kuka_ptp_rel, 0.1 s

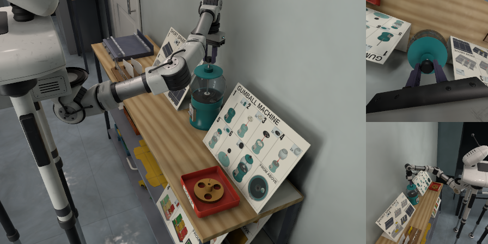R joints 28 106 -75 72 -79 109 -162, 811 92 321, 0 -1 -100, -50 87 -1, 31. Torso joints 680. Camera 197 -964 909, 34 72 -60, 91 -42 0

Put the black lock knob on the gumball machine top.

PTP_REL {A1 0.14, A2 -0.10, A3 -0.04, A4 0.10, A5 -0.07, A6 -0.08, A7 -0.08}
GRIP(0.0)
